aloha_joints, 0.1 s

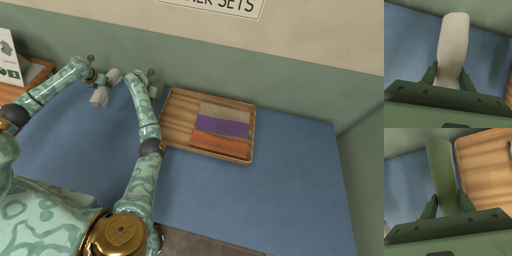R joints 69 -6 -36 54 49 -106 66, 686 -51 126, 41 -1 -91, -1 -100 1, 48. L joints 73 21 -52 66 71 -96 61, 699 200 125, 44 -1 -90, 0 -100 1, 47. Torso joints 288. Base. Camera 103 -365 874, 53 8 -85, 23 -97 5
[1.267, 0.372, -0.909, 1.150, 1.239, -1.667, 1.064, 0.43, 1.211, -0.101, -0.621, 0.945, 0.853, -1.852, 1.146, 0.44, 0.288, 0.000, 0.000, 0.000]

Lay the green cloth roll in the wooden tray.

[1.266, 0.374, -0.908, 1.153, 1.240, -1.668, 1.065, 0.38, 1.210, -0.102, -0.621, 0.947, 0.853, -1.854, 1.147, 0.39, 0.288, 0.000, -0.005, 0.000]
